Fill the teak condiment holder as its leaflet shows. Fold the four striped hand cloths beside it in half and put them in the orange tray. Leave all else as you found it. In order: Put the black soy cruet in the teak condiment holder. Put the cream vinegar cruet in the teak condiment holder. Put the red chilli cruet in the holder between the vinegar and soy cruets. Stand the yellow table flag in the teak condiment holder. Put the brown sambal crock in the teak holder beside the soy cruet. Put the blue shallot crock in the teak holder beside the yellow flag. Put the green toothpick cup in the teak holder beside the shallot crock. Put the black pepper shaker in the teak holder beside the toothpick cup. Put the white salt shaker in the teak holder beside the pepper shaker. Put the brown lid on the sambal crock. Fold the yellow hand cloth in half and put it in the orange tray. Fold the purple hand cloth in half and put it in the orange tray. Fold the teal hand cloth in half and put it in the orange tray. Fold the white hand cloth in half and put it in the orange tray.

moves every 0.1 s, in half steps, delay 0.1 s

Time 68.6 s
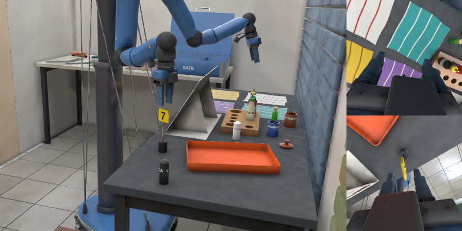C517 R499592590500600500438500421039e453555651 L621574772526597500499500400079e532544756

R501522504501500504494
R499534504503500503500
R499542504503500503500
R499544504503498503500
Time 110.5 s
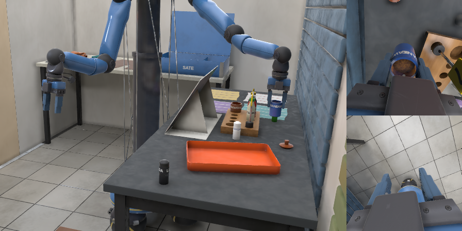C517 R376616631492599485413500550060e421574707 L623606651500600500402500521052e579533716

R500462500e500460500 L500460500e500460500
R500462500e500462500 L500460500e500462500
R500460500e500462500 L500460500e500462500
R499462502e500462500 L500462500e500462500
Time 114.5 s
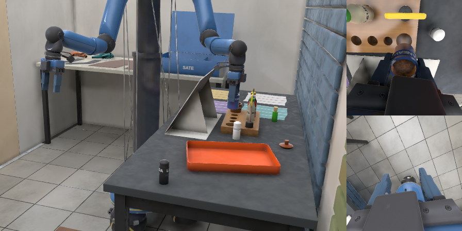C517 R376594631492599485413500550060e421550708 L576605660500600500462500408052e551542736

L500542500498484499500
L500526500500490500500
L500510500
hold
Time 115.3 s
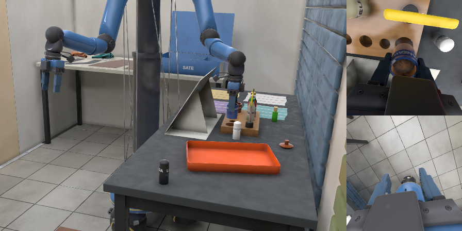C517 R376594631492599485413500550060e421550708 L576615660500600500472500404052e551541735

L504532502
L502526501
L500516500
hold
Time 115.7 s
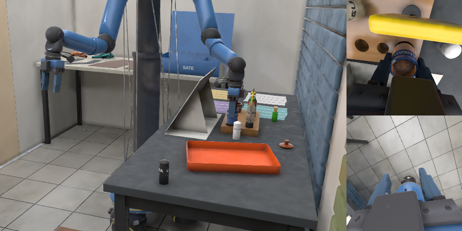C517 R376594631492599485413500550060e421550708 L576622660500600500472500404052e552540733

L499500502
hold
hold
L500498500499502502500
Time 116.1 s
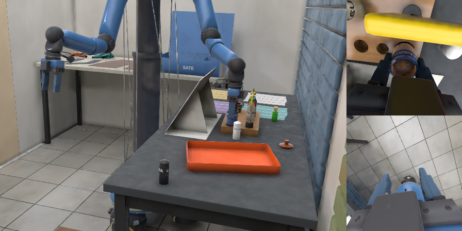C517 R376594631492599485413500550060e421550708 L576622661500600500472500404052e552539733

L500500500
L500502500
L500504500
L500506500
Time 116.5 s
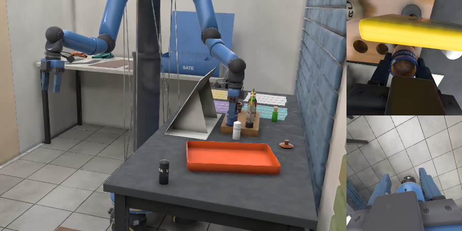C517 R376594631492599485413500550060e421550708 L576623660499600500471499404052e552539733

L500506500
L500506500
L500506500
L500508500
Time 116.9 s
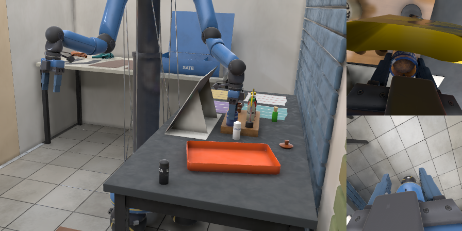C517 R376594631492599485413500550060e421550708 L576624660499600500471499404052e553539732

L500508500
L500506500
L499506502
L499506502
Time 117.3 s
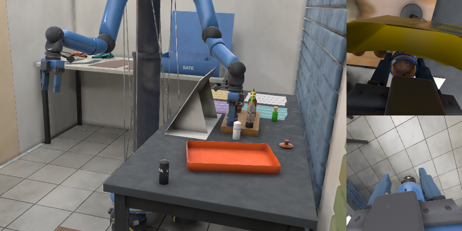C517 R376594631492599485413500550060e421550708 L576627660499600500471499404052e553538731

L500506500
L500506500
L500506500
L500508500
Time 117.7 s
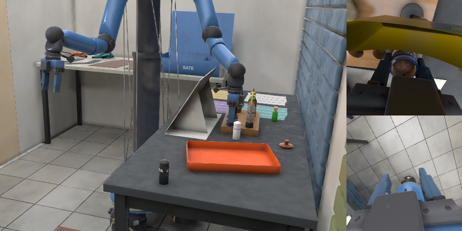C517 R376594631492599485413500550060e421550708 L576628660499600500471499404052e553537730

L500508500
L499508502
L500498500
hold
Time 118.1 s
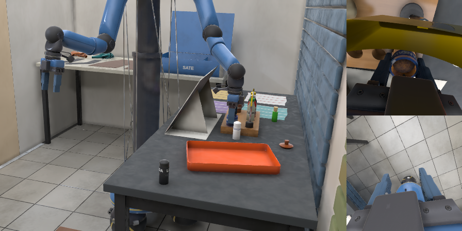C517 R376594631492599485413500550060e421550708 L576629660499600500471500404052e554536728

hold
hold
hold
hold
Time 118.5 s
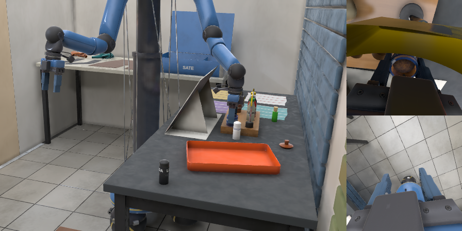C517 R376594631492599485413500550060e421550708 L576629660499600500471499404052e554536729

L499500502500500500516
hold
hold
hold
hold
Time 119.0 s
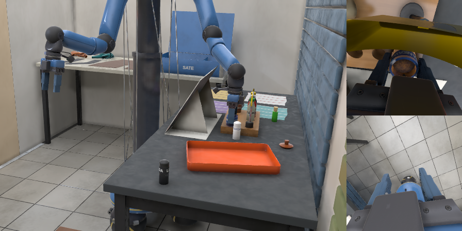C517 R376594631492599485413500550060e421550708 L576629660499600500471499404064e553536729

hold
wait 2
L500478500
L502452501
L504430502
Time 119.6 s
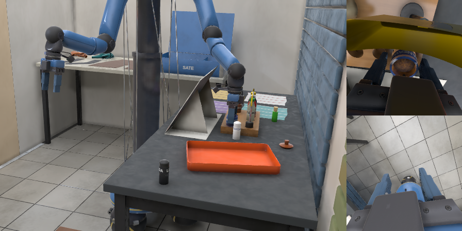C517 R376594631492599485413500550060e421550708 L576627660499600500471499404068e553537730

L505416503500502500500
L509412504500512500500
L514414509501524498500
L518420513501532498500
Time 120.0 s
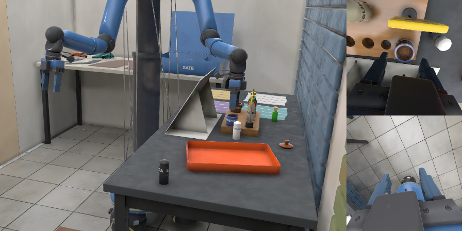C517 R376594631492599485413500550060e421550708 L577610661499600499467499406068e552542736

L523428517500534500500
L533442524502534501500
L541460530503534499500
L552478536502534501500
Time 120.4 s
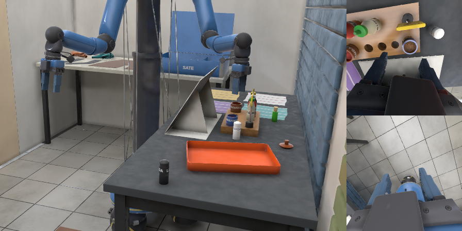C517 R376594631492599485413500550060e421550708 L583594665500600499445499417068e553543739

L558492541504534502500
L560498542504534502500
L560498542504534502500
L560498542504534502500
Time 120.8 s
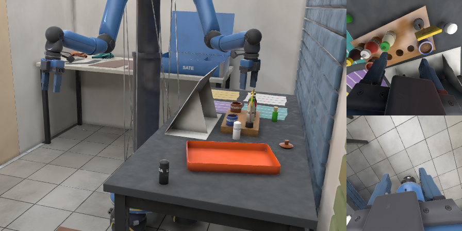C517 R376594631492599485413500550060e421550708 L595591673499600501425500434068e558543742

L560498542503534499500
L562498543503534499500
L562498542502534501500
L560498542504534502500
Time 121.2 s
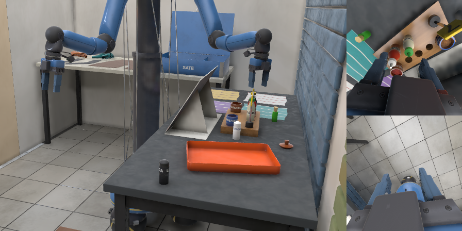C517 R376594631492599485413500550060e421550708 L609591682499600504410501456068e563543745

L560500542504534502500
L559506539502534501500
L557516538503534499493
L551534537507534499500
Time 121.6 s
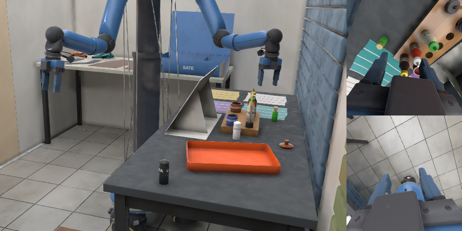C517 R376594631492599485413500550060e421550708 L622591692499600506402500481068e569542747

L547550536509534500500
L546560533510534498500
L542564529508532497494
L532550522505524498494
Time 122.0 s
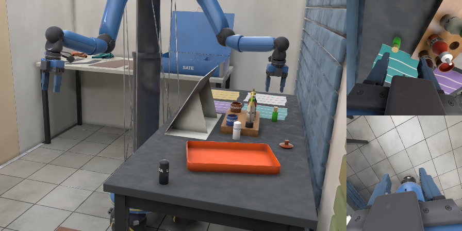C517 R376594631492599485413500550060e421550708 L633602700501599512400500508061e574539747

L520530514504514500493
L508512506503506499500
L502502501
hold
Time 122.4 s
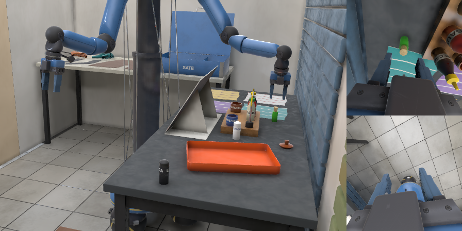C517 R376594631492599485413500550060e421550708 L638610703503599515402500520051e577537746

hold
R500500500
R500510500e500510500 L500510500e499510502
R500526500e500526500 L500526500e500528500
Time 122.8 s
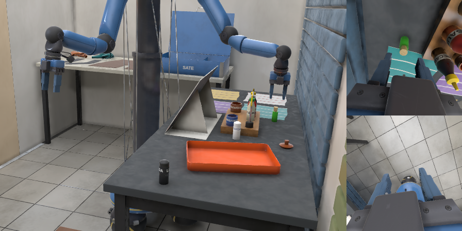C517 R376594631492599485413500550060e421550708 L638610703503599515402500520051e577537746

R500538500e500540500 L500538500e500540500
R500544500e500542500 L500544500e500542500
R500542500e500542500 L500542500e500540500
R500532500e500538500 L500532500e499538502
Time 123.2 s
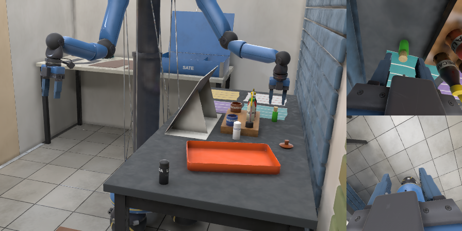C517 R376602631492599485413500550060e421557708 L638618703503599515402500520051e577545746

R500514500e500522500 L500514500e499524502
hold
hold
hold
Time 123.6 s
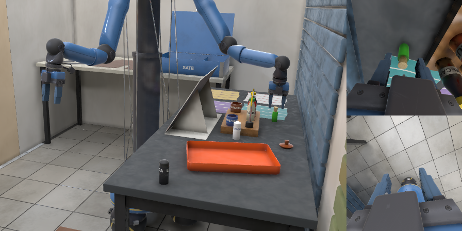C517 R376606631492599485413500550060e421562707 L638622703504599515402500520051e577550746

hold
L502508505
L502516510500500500496
L502522514
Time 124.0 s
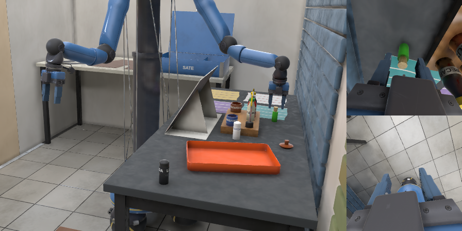C517 R376606631492599485413500550060e421562707 L638622703503599515402500520051e577550746

L504526515500500500493
L503532512
L501532507
L500524504
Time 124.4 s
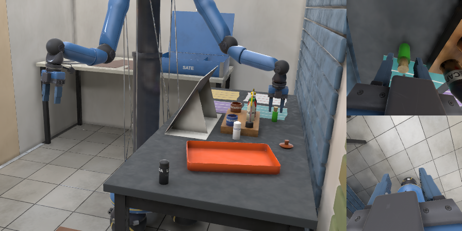C517 R376606631492599485413500550060e421562707 L639629706503599515402500520044e578550747

L501514503
hold
R499500502
L500500500500500500494
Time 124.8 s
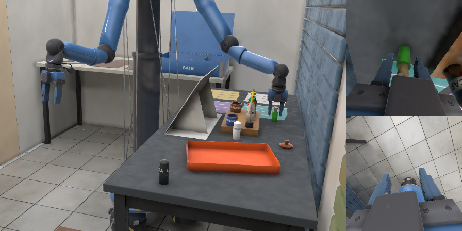C517 R376606631492599485413500550060e421562707 L639632707503599515402500520044e579549747

hold
hold
hold
L500500500500500500494
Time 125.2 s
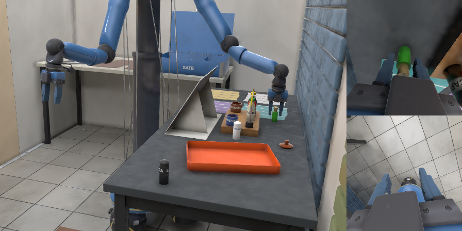C517 R376606631492599485413500550060e421562708 L639632707503599515402500520038e579549746

L500500500500500500494
L500498500500500500494
L499498502500500500494
L499500502500500500494
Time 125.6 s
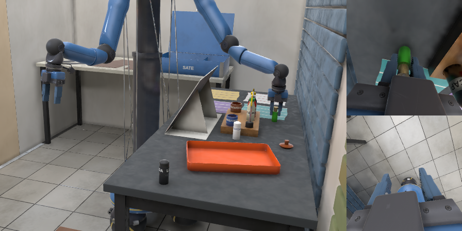C517 R376606631492599485413500550060e421562708 L639632707503599515402500520027e579549746

hold
L500500500
L500500500500500500494
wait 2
R500494500 L500496500
R500482500e500482500 L500482500e500482500
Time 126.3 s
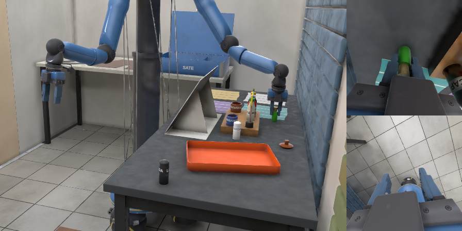C517 R376606631492599485413500550060e421562708 L639632707503599515402500520027e579549746

R500466500e500464500 L500466500e503462499
R500456500e500456500 L500454500e500456500
R499456502e500458500 L499454502e499460502
R499460502e500460500 L499460502e502458501
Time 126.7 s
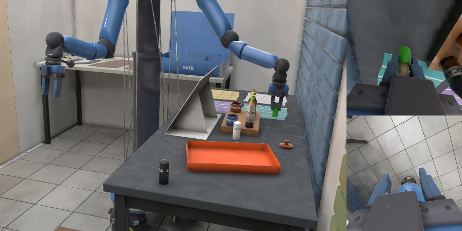C517 R376598631492599485413500550060e421556707 L639624707503599515402500520027e579543747

R500474500e502470501 L499476502e503466499
hold
hold
hold
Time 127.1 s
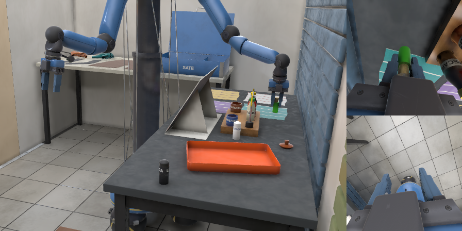C517 R376594631492599485413500550060e421549707 L639620707503599515402500520027e579536746

hold
hold
L495480496
L492460489
L488442483
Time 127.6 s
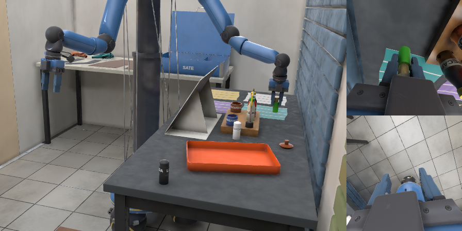C517 R376593631492599485413500550060e421550707 L638618706503599515402500520027e578537747

L485428480
L482426478
L481430475
L473440467
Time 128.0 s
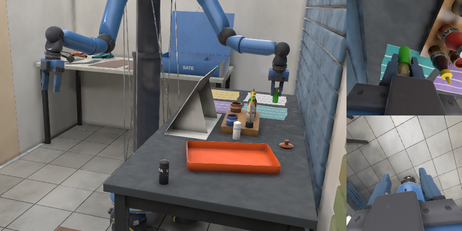C517 R376594631492599485413500550060e421550707 L635604702504599515402500520027e574539747

L463454461
L452466453
L444474449
L443476448
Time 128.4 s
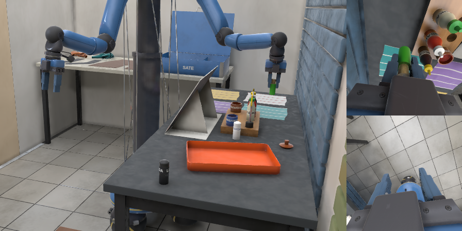C517 R376593631492599485413500550060e421550707 L627593693503599515402500520027e571539743

L443478448
L441482452
L437486459499502502500
L432492470
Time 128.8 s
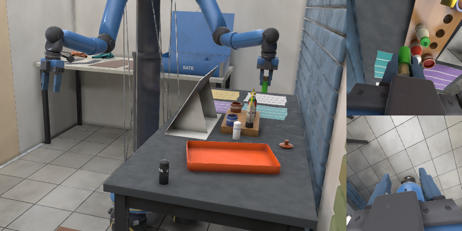C517 R376594631492599485413500550060e421550707 L614588682504599516402500520027e566538738

L427500477
L424504479500502500500
L424508482
L430520489
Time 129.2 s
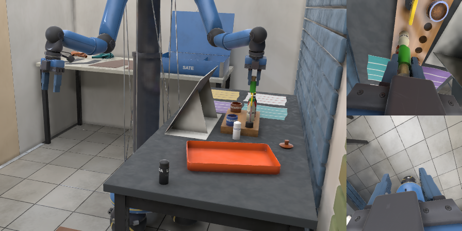C517 R376593631492599485413500550060e421550707 L598588676504599515402500522027e559540737

L437534492500502500500
L447550499
L459560503499502502500
L472568502499502502500
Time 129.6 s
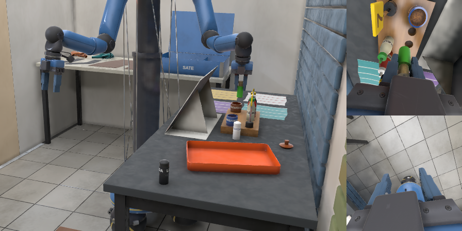C517 R376594631492599485413500550060e421550707 L584595674504599515403500523027e552543739

L482574500
L491578500
L498574499
L500554500
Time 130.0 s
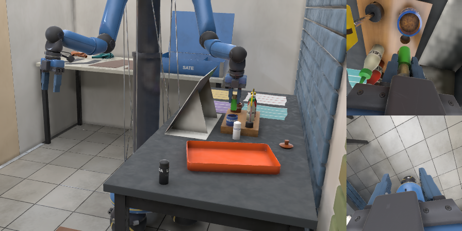C517 R376593631492599485413500550060e421550707 L579612674503599516403500524027e551544740

L500534500
L500516500
hold
hold
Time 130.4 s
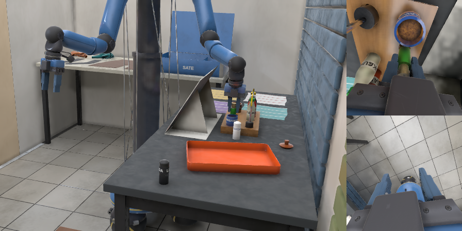C517 R376593631492599485413500550060e421550707 L579621674503599515403500524027e551543738

hold
L502504501
L502508501
L500508500
L500508500
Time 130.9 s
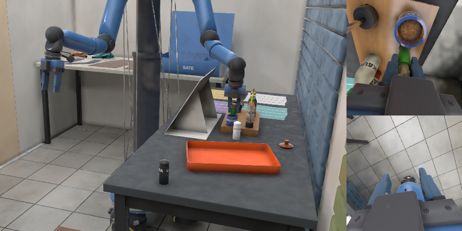C517 R376593631492599485413500550060e421550707 L580622674503599515403500524027e551543738

L500508500
L500506500
L500506500
L500508500
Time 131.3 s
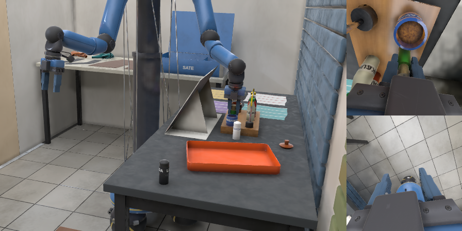C517 R376593631492599485413500550060e421550707 L580624674503599515403500524027e552542737

L500508500
L500508500
L500508500
L500508500
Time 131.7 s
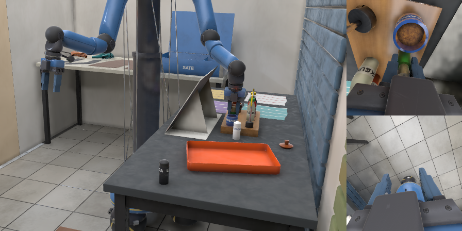C517 R376593631492599485413500550060e421550707 L580626674503599515403500524027e552542737

L499508502
L499508502
L500508500
L500506500
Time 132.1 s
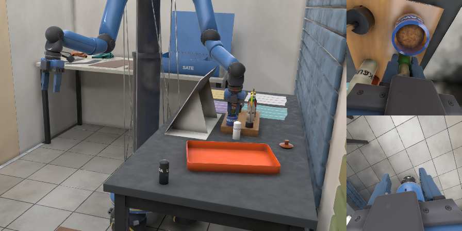C517 R376593631492599485413500550060e421550707 L579628674503599515403500524027e552541736

L500506500
L500508500
L500508500
L500500500
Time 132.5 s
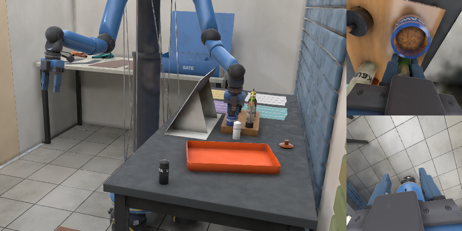C517 R376593631492599485413500550060e421550707 L579629674503599515403500524027e552541735

hold
hold
hold
hold
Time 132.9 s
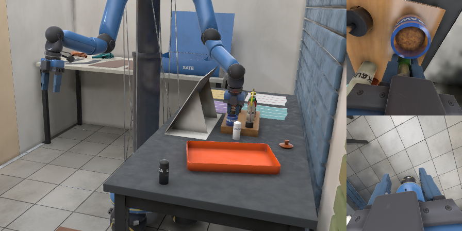C517 R376594631492599485413500550060e421550707 L579629674503599515403500524027e552541735

hold
L499500502500500500515
hold
L502500501
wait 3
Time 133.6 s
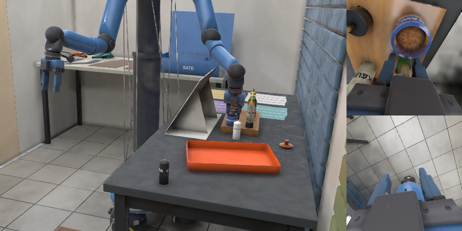C517 R376593631492599485413500550060e421550707 L580629674503599515403500524042e553541735

hold
hold
R497500516 L497476496
R494502532501502498500 L495450496
R489504548503504499500 L495430497
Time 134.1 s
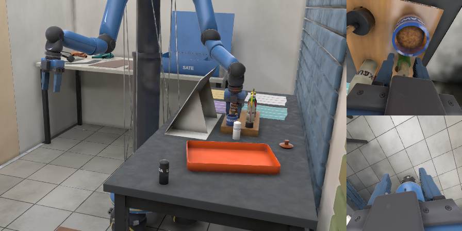C517 R376594633492599485413500550060e421550708 L579626674503599515403500524042e552541736

R485504559503504499500 L496416500498500499500
R487504565504504497500 L498412508490494498500
R487504565504506497500 L502416519481488498500
R485504564504504497500 L509420528475484497500
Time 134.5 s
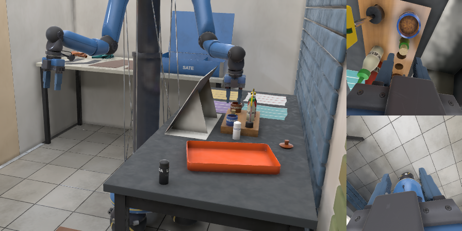C517 R373595646493599488415501553060e423552715 L579608674504599509402502521042e550545742

R485504564504504497500 L513424533472484498500
R488504563503504499500 L516434536474482499500
R488504563504504500500 L523442540479478499505
R486506562505504498500 L533458542486474498500
